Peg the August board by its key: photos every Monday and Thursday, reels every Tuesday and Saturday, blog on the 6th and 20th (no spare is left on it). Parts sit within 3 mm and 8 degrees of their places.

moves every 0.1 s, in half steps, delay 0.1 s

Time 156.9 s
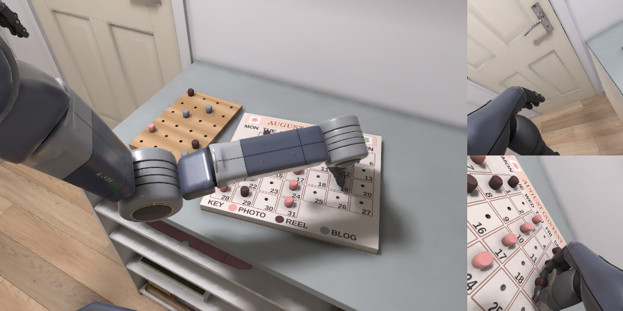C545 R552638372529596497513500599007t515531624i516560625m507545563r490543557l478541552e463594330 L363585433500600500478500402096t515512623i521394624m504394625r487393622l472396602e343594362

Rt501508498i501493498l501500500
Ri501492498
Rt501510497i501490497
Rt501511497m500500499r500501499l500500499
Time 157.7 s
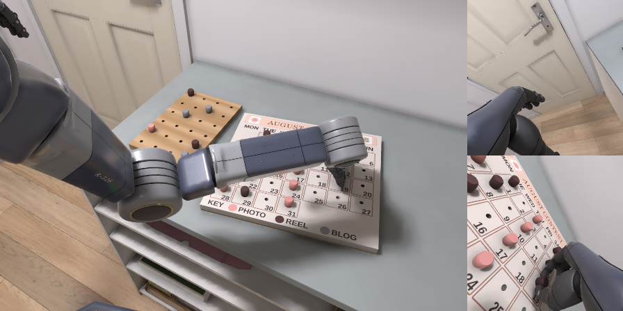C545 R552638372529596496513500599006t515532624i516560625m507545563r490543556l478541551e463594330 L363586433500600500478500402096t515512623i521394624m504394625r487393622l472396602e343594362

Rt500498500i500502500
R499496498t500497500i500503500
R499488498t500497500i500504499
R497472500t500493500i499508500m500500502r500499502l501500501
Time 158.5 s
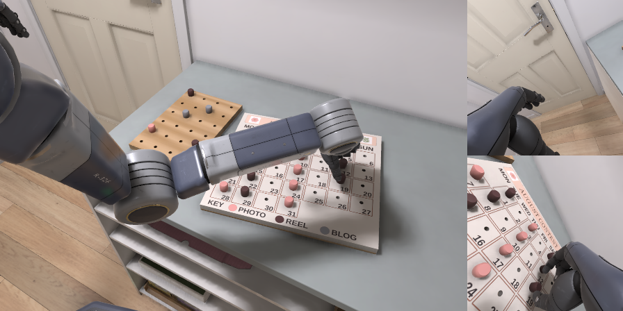C545 R546630375529596495515500599020t515522624i515571625m507543569r490540562l478540556e459596329 L363585433500600500478500402096t515512623i521394624m504394625r487393622l472396602e343594362

R413486531500508500500m500501505r500501503l501499503
R403494535500508500500r500500502
R398498536501508502500r500500502
R398498539501510502500l500500501
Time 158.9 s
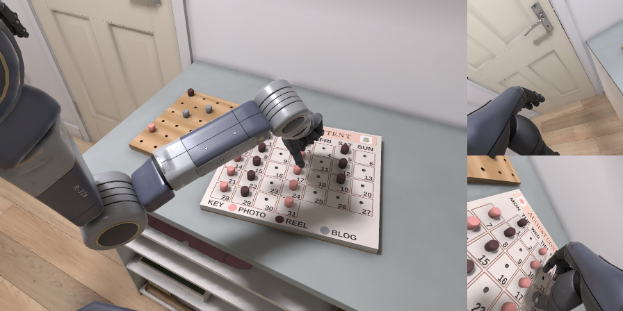C545 R525628382529596494521500598022t515522624i515572625m507543574r490540565l479539559e446600320 L363586433500600500478500402096t515512623i521394624m504394625r487393622l472396602e343594362

R400498537500510500500
R398500536500510500500
R397500537500508500500
R398498539501508502500
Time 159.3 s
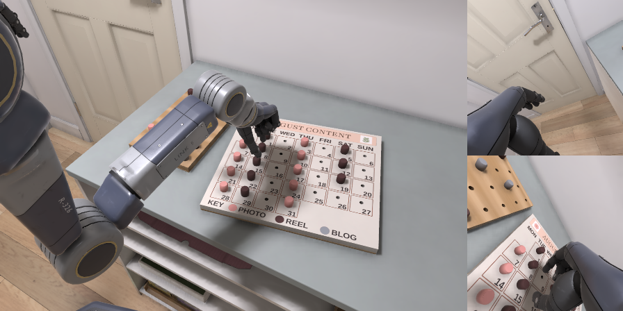C545 R503628390529595492527500596022t515521624i515572625m507543574r490540566l479539559e440602310 L363586433500600500478500402096t515512623i521394624m504394625r487393622l472396602e343594362

R400500537501510502500
R398504536500510500500
R403506535500508500500
R414508530501508502500
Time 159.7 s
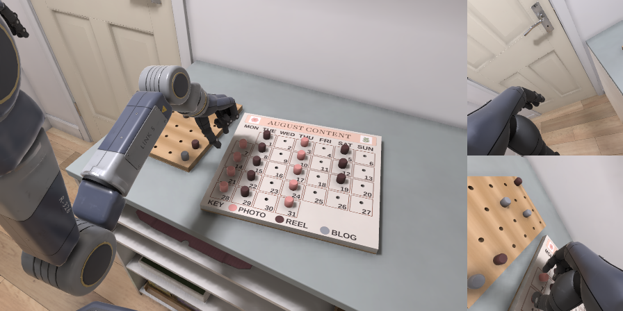C545 R482629399529595490534500594022t515521624i515572625m507543574r490540566l479539559e439602307 L363586433500600500478500402096t515512623i521394624m504394625r487393622l472396602e343594362

R432508525501508502500
R448508519
R465504512498502501500
hold
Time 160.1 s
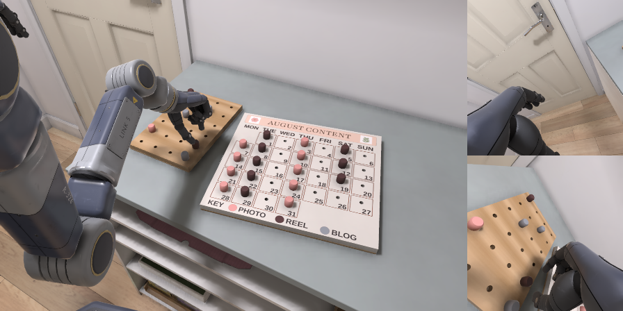C545 R470631403528595489537500593022t515521624i515572625m507543574r490540566l479539559e439602309 L363586433500600500478500402096t515512623i521394624m504394625r487393622l472396602e343594362

hold
hold
hold
hold
hold
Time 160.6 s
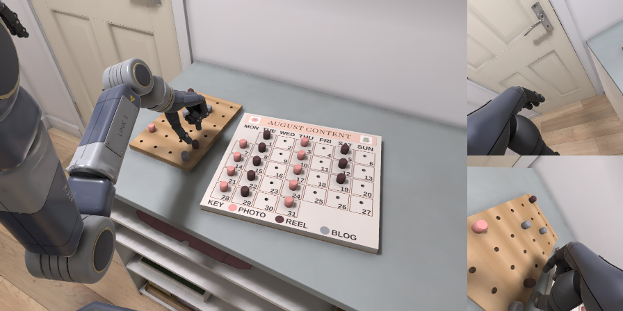C545 R470631403527595489537500593022t515521624i515572625m507543574r490540566l479539559e439602310 L363586433500600500478500402096t515512623i521394624m504394625r487393622l472396602e343594362

R502500499
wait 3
R499520498t500504500i500495500
R497538497
R499538496i500495500
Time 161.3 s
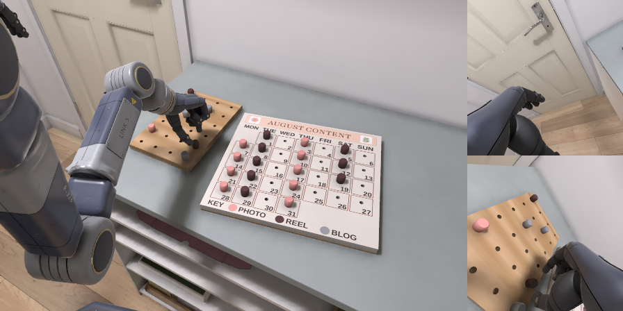C545 R469635403527596489537500593017t515524624i515569625m507543574r490540566l479539559e439602309 L363586433500600500478500402096t515512623i521394624m504394625r487393622l472396602e343594362

R500524497t500503500i500495500
R500512497t500503500i500495500
Ri500495500
Rt500503500i500495500
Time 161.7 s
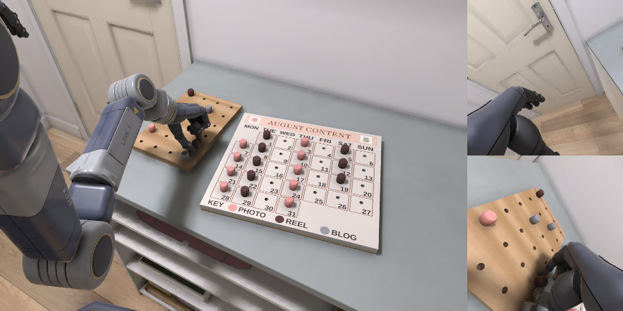C545 R470639403527596489537500593011t515527624i515563625m507543574r490540566l479539559e439602307 L363586433500600500478500402096t515512623i521394624m504394625r487393622l472396602e343594362

R500498500t500503500i501495500
Rt500503500i501495500
Rt500501501i500499500
Rt501505499i501494498m500500499r500500499
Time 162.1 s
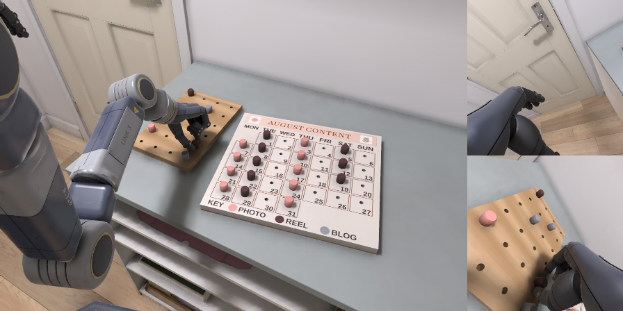C545 R470638403527596489537500593008t515529624i516560626m507543574r490540566l479539559e439602308 L363586433500600500478500402096t515512623i521394624m504394625r487393622l472396602e343594362

Rt501512496i502488495m500500497r500500497l500500498
R500498497t502517494i503483493l501500497
R500490497t501516495m500500497r500500497
R499480498t501516495m500500497r500500497l501501497
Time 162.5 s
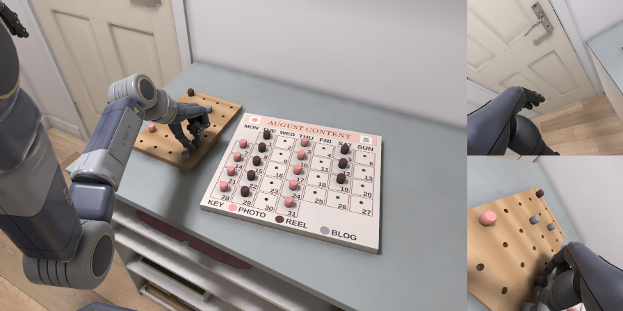C545 R470638403527596489537500593006t515531624i516559625m507544571r490540563l479539557e439602308 L363586433500600500478500402096t515512623i521394624m504394625r487393622l472396602e343594362

R499470498m500500497r500500497
R502464496m500500497r500500497l500500498
R515462490m500500497r500500497l500500498
R531462481500498500500
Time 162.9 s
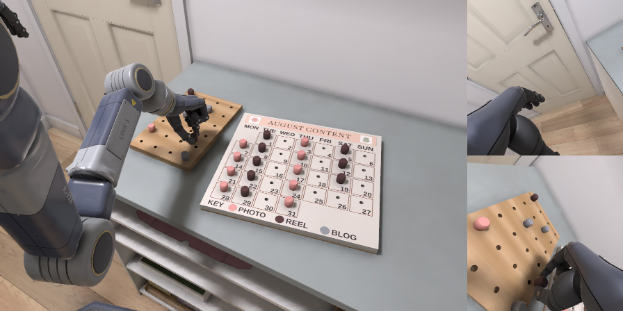C545 R471631402527595489537500593006t515531624i516559625m507544567r490540560l479540554e439602309 L363586433500600500478500402096t515512623i521394624m504394625r487393622l472396602e343594362

R555470468500496500500i502484494m500500497r500501498l500501498
R575482458500496500500
R588490452500494500500
R597496447502494499500t502516495m500501498r499501499l500501499
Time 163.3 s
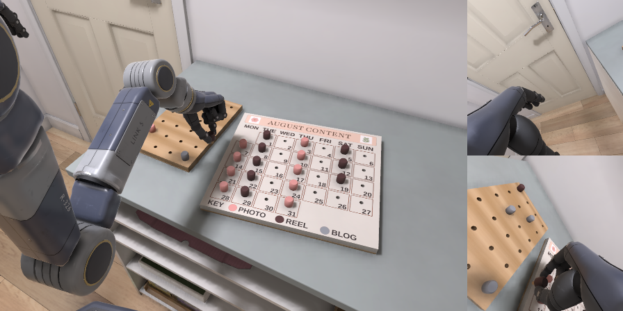C545 R486626394528596490534500594006t515531624i516559625m507544565r491541558l479540552e439602306 L363586433500600500478500402096t515512623i521394624m504394625r487393622l472396602e343594362

R599500445502494499500
R599498445500492500500
R599498445500492500500r500501499
R597500444500494500500
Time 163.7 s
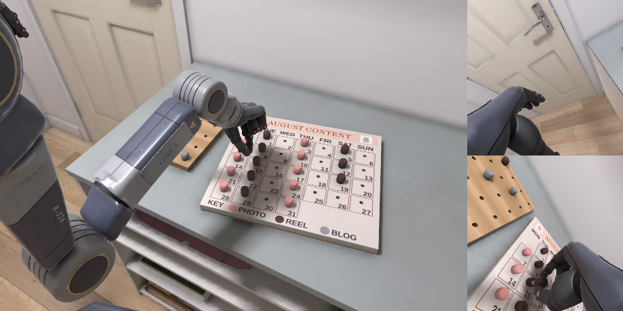C545 R508626383528596492529500596007t515531624i516559625m507545563r490542557l478541551e439602308 L363586433500600500478500402096t515512623i521394624m504394625r487393622l472396602e343594362

R596500445499494498500e515496548
R597498447500494497500
R597502447502492499500
R597504444500492500500
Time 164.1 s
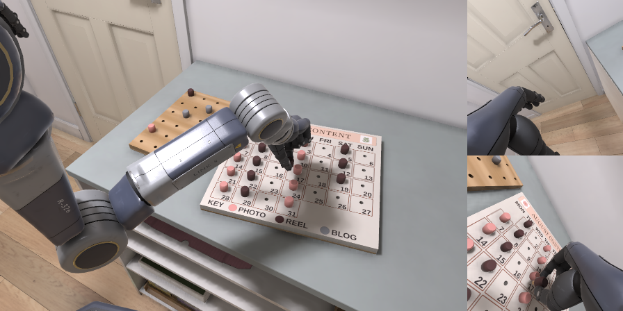C545 R529627371528596493524499597007t515531624i516559625m507545563r490542556l478541551e445601319 L363586433500600500478500402096t515512623i521394624m504394625r487393622l472396602e343594362

R587506450499494498500
R574508457499494498500
R556508467
R540504476500498500500
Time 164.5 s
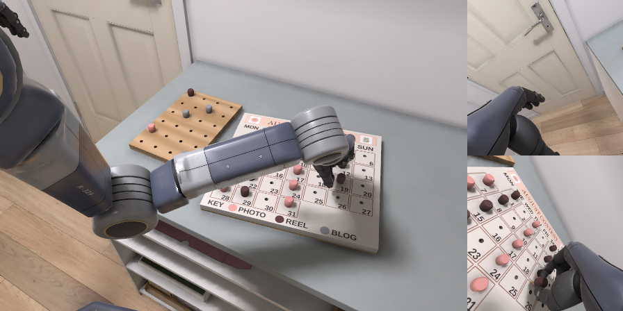C545 R546629362528596494520500598007t515531624i516559625m507545563r490542556l478541551e456597327 L363585433500600500478500402096t515512623i521394624m504394625r487393622l472396602e343594362

R521500487
hold
R499498498
hold
hold
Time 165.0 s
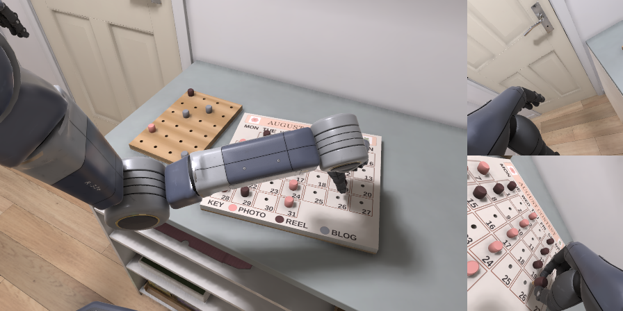C545 R549629361528596494520500598007t515531624i516559625m507545563r490542556l478541551e459596328 L363586433500600500478500402096t515512623i521394624m504394625r487393622l472396602e343594362

hold
R497498500
hold
R496498498
hold
R497498500
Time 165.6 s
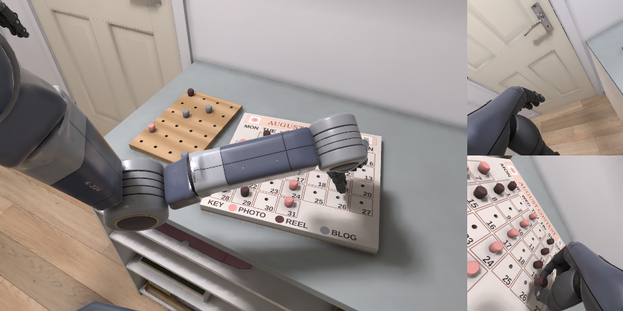C545 R548629361529596494520500598007t515531624i516559625m507545563r490542556l478541551e459596328 L363586433500600500478500402096t515512623i521394624m504394625r487393622l472396602e343594362

hold
R500508500
R500524500
R500532500
R500526500
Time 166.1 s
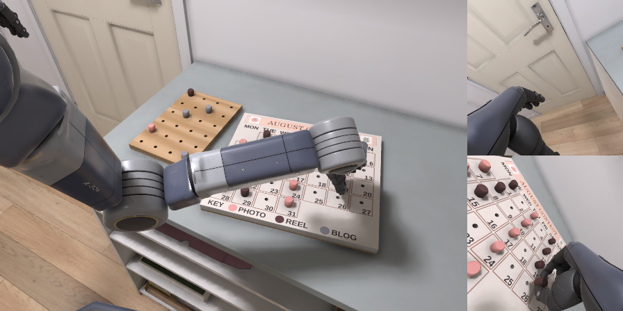C545 R549633361528596494520500598007t515531624i516559625m507545563r490542556l478541551e458597327 L363586433500600500478500402096t515512623i521394624m504394625r487393622l472396602e343594362

R499520498
R499522498
R499520498
hold
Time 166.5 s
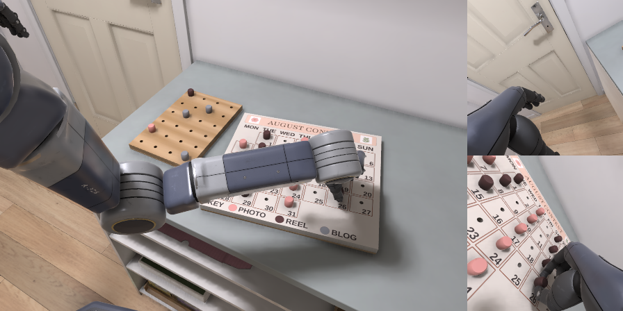C545 R549638361528596494520500598007t515531624i516559625m507545563r490542556l478541551e458597326 L363586433500600500478500402096t515512623i521394624m504394625r487393622l472396602e343594362

hold
hold
hold
hold
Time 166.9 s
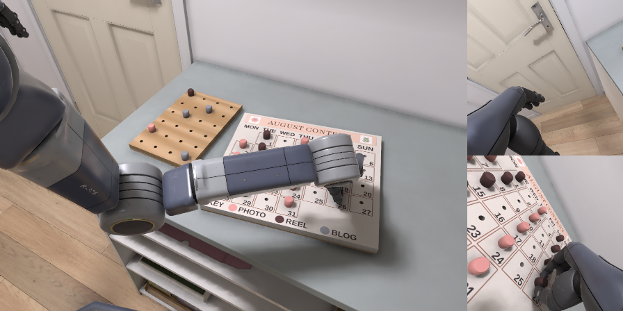C545 R549638361529596494520500598006t515531624i516559625m507545563r490542556l478541551e458597326 L363586433500600500478500402096t515512623i521394624m504394625r487393622l472396602e343594362

hold
hold
Rt501508498i501492498
R497498497t500499500i500499500
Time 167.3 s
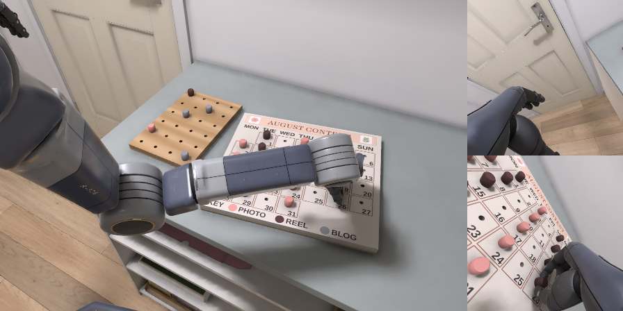C545 R549638361529596494520500598007t515531624i516559625m507545563r490542556l478541551e458597326 L363586433500600500478500402096t515512623i521394624m504394625r487393622l472396602e343594362

Rt500498500i500501500
R499494498t500497500i500502500
R499482498t500497500i500503500
R497468503t500493500i499510500m500500502r500499502l500499502
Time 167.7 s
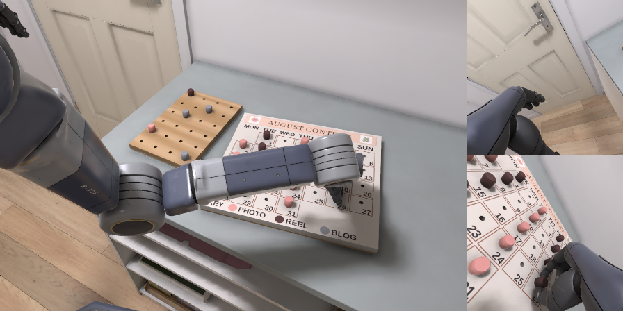C545 R549638361528596494520500598011t515528624i516561625m507545563r490542556l478541551e458597326 L363586433500600500478500402096t515512623i521394624m504394625r487393622l472396602e343594362

R485460513i499510500m500500504r500497503l500499504
R471462528500502500500m500499504r500499506l500499503
R455472545500506500500m499498508l501499505
R444480557500508500500m499499507r500499503l501499504
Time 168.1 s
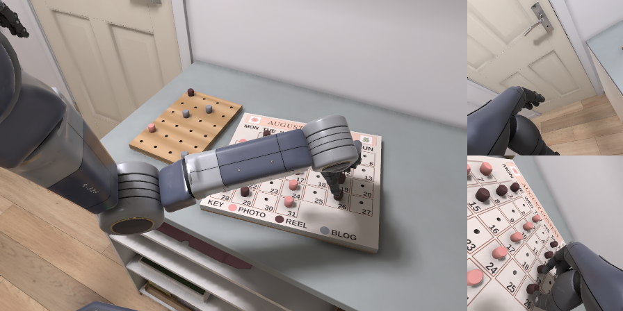C545 R545630366528596494521500598021t515522624i515571625m507544567r490540561l478540555e454598326 L363585433500600500478500402096t515512623i521394624m504394625r487393622l472396602e343594362

R433488567500508500500r500500502l501499504
R430494572502508499500r500500502l500500502
R429498573500508500500m500500501r500500502
R428500576500508500500m500500501r500500502
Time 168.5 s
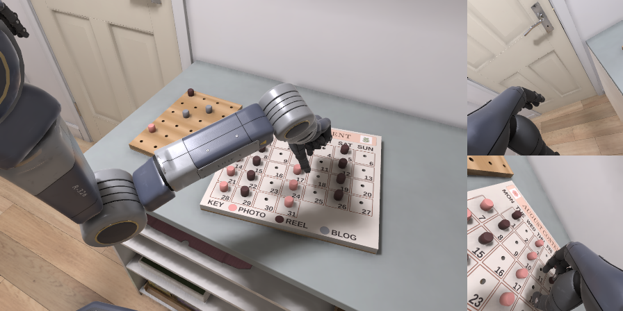C545 R530628381528596492527500596022t515521624i515572626m506543573r490540564l479539559e446600323 L363586433500600500478500402096t515512623i521394624m504394625r487393622l472396602e343594362

R428498576500508500500e476500505
R429498573500508500500
R429498573500508500500
R429498573500510500500
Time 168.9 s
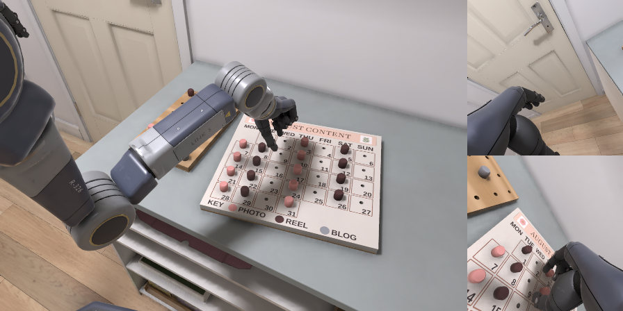C545 R515628397528595490533500594022t515521624i515572626m506543574r490540566l478539559e442600325 L363586433500600500478500402096t515512623i521394624m504394625r487393622l472396602e343594362

R428498576503510500500
R428498576503508500500
R429498573500508500500
R429500573500508500500
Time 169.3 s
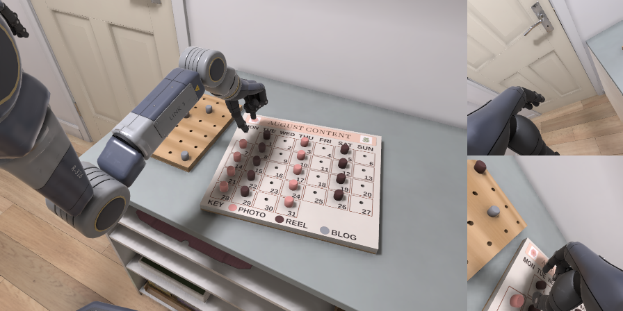C545 R499628414527595489539499592022t515521624i515572626m506543574r490540566l478539559e439597331 L363586433500600500478500402096t515512623i521394624m504394625r487393622l472396602e343594362

R429502573500508500500
R430504572500508500500
R436506567501508502500
R445508556501508502500
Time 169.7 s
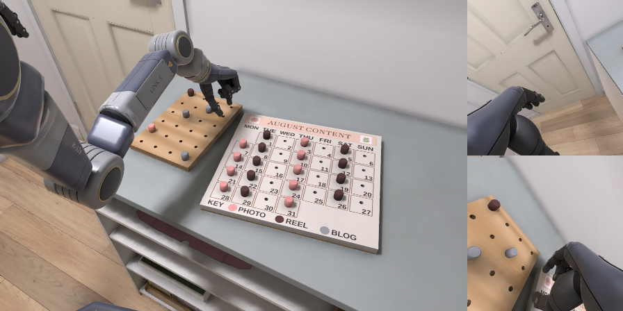C545 R484629430527595486545500589022t515521624i515572626m506543574r490540566l478539559e436592341 L363586433500600500478500402096t515512623i521394624m504394625r487393622l472396602e343594362

R458506543
R471504531502502499500
R483502515
hold
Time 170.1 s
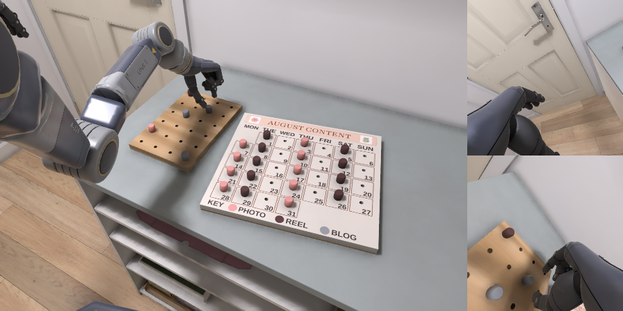C545 R476631439526595486548499588022t515521624i515572626m506543574r490540566l478539559e434589346 L363586433500600500478500402096t515512623i521394624m504394625r487393622l472396602e343594362

hold
hold
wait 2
R503500497
hold
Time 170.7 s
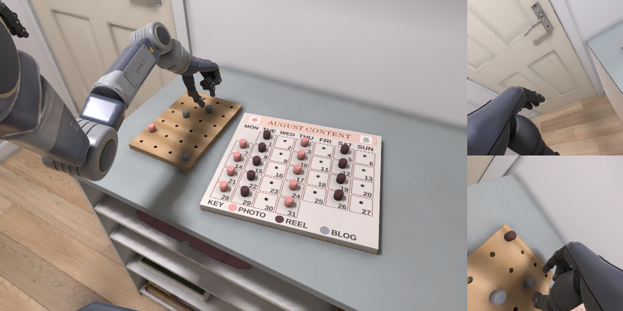C545 R476631439526595486548499588022t515521624i515572626m506543574r490540566l478539559e434589346 L363586433500600500478500402096t515512623i521394624m504394625r487393622l472396602e343594362

hold
hold
R500520497t500504501i500494500
R500538497
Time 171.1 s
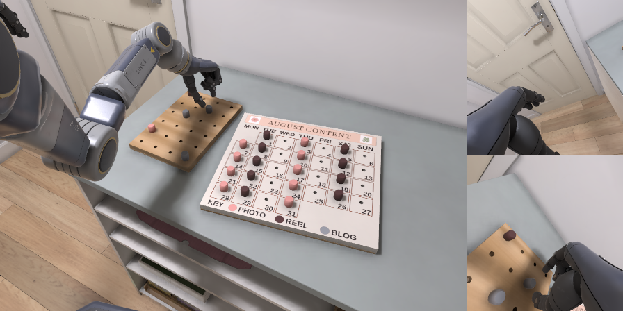C545 R476631439526595486548499588022t515521624i515572626m506543574r490540566l478539559e435589346 L363586433500600500478500402096t515512623i521394624m504394625r487393622l472396602e343594362

R500536497t500504500i500494500
R500522497t500505500i501494500
R499512498t500505500i501494500
Rt500505500i501494500
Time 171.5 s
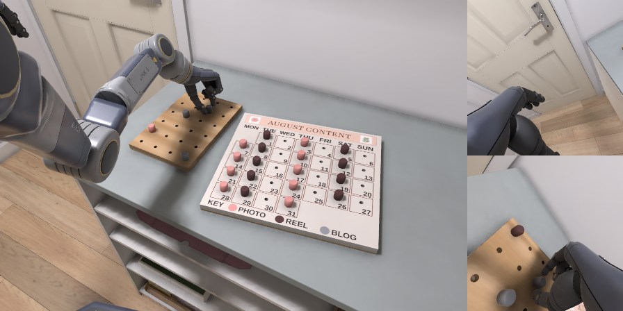C545 R476638439526595486548499588012t515527625i516564626m506543574r490540566l478539559e435590346 L363586433500600500478500402096t515512623i521394624m504394625r487393622l472396602e343594362

Rt500505500i500494500
R500498497t500505500i500494500
Rt500506498i500493497
Rt501512496i502488495m500500497r500500497l501500498
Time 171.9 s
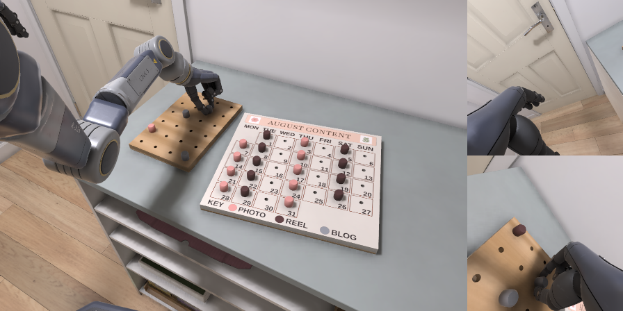C545 R476638439526595486548499588007t515530625i515560627m506543574r490540566l478539559e435590346 L363586433500600500478500402096t515512623i521394624m504394625r487393622l472396602e343594362

Rt501510497i502490496
Rt501508498i501493498m500500497r500500497l501500497
Rm500500497r500500497
Rm500500497l500500498
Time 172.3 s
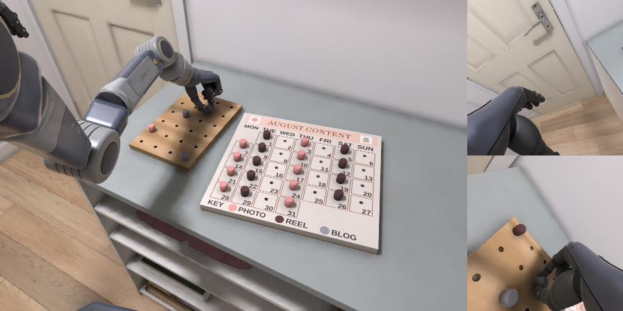C545 R476639439526595486548499588007t515530624i516559625m506544571r490540563l479539557e435590346 L363586433500600500478500402096t515512623i521394624m504394625r487393622l472396602e343594362

Rm500500497r500500497l500500498
R499496498
Rm500500497r500501497l500501498
R499498498
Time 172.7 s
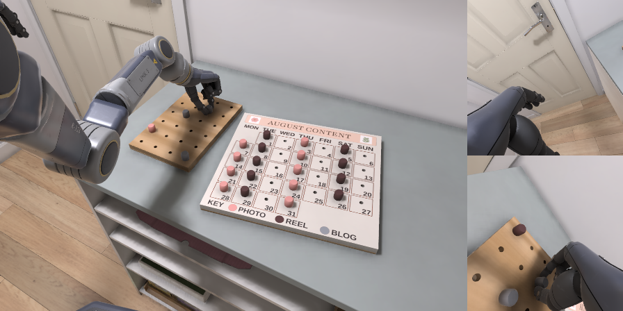C545 R476638439526595486548499588007t515530624i516560626m506544568r490540560l479540554e435590346 L363586433500600500478500402096t515512623i521394624m504394625r487393622l472396602e343594362

hold
Rt500508498m500501498r499501499l500501498
R500494497
R500486497
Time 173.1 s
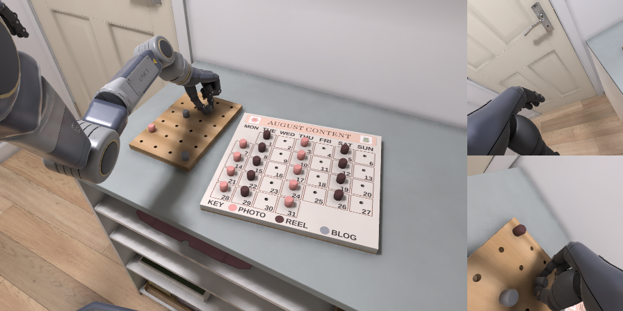C545 R476638439526595486548499588007t515530624i516560626m506545565r490541557l478541552e435590346 L363586433500600500478500402096t515512623i521394624m504394625r487393622l472396602e343594362

R500476497m500500499r500502499
R499466498
R506462495e492494509
R521462487
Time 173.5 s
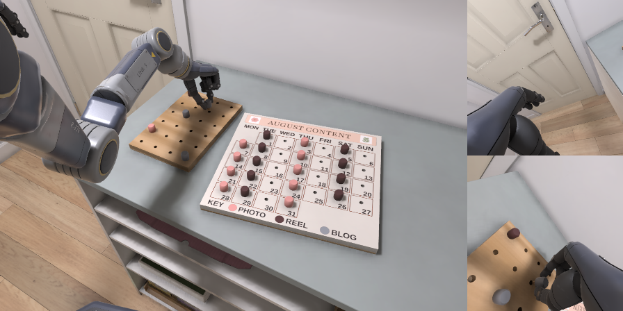C545 R476632439526596487548499588007t515530624i516560626m506545564r490543557l478541551e434589346 L363586433500600500478500402096t515512623i521394624m504394625r487393622l472396602e343594362

R541466477498498501500
R563474466
R579486457500496500500
R589494453500494500500
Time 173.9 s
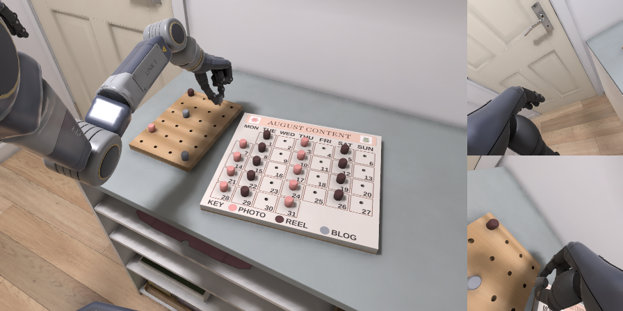C545 R489626432526596487546500589007t515530624i516560626m506545564r490543557l478541551e437591344 L363586433500600500478500402096t515512623i521394624m504394625r487393622l472396602e343594362

R592498451500494500500i501492497
R594498452
R591498452500496500500t501509497i501491497
R591498452500494500500t501508498i501493498
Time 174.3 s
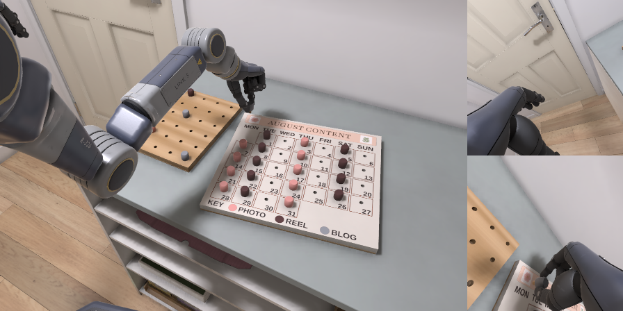C545 R509626422526596487543500590007t515530624i516559625m506545564r490543557l478541551e444592341 L363586433500600500478500402096t515512623i521394624m504394625r487393622l472396602e343594362

R592500451502494499500
R594498452502494499500t501509497i501491497
R592498451t502511497i502489497m500500499
R591498452500496500500t502513497i502487496
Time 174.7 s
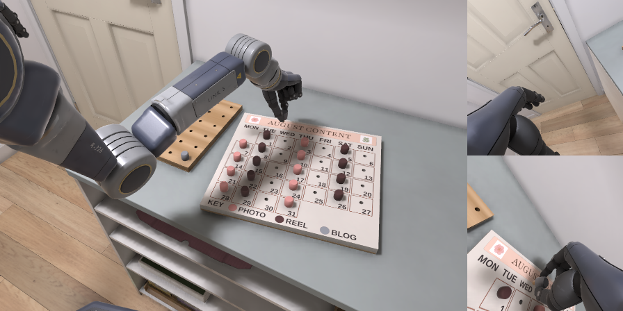C545 R530626412527596489539500592007t515531624i516560625m506545564r490543557l478541551e452591342 L363586433500600500478500402096t515512623i521394624m504394625r487393622l472396602e343594362

R591498452500494500500t502514496i503486495r500500499
R592498451500494500500t502516495i503484494
R592500451500494500500t502517495e556474512
R591502452502494499500
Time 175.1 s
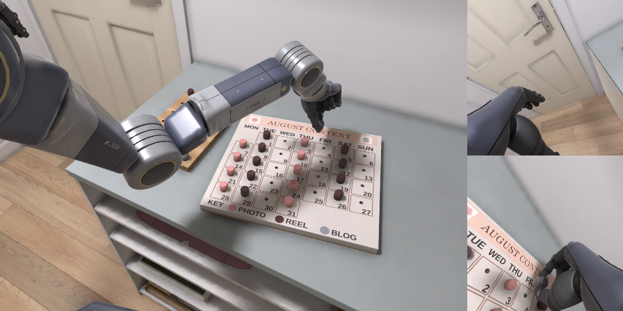C545 R550627402527596490535500594006t515531624i517559625m506545563r490543556l478541551e464587343 L363586433500600500478500402096t515512623i521394624m504394625r487393622l472396602e343594362

R584504456
R575508458499496498500
R560506466499496498500
R546504473
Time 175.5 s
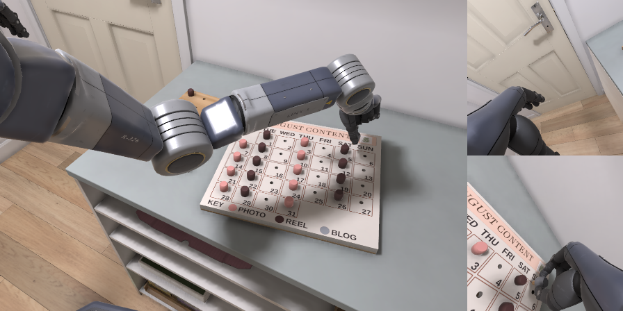C545 R567628393528596490532500595006t515531624i517559625m506545563r490543556l478541551e476581343 L363585433500600500478500402096t515512623i521394624m504394625r487393622l472396602e343594362

R528502483502498499500t502514496i501486495l500501499
R510500494t501508497i500492497
Rt501507498i500493498
Rl501500501
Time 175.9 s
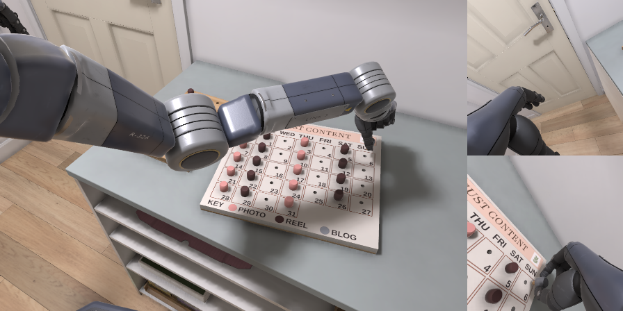C545 R571629391528596491531500595007t515530624i516559625m506545563r490543556l478542550e480579342 L363585433500600500478500402096t515512623i521394624m504394625r487393622l472396602e343594362

Ri501493498r500500501l501499501
hold
hold
R496496498
hold
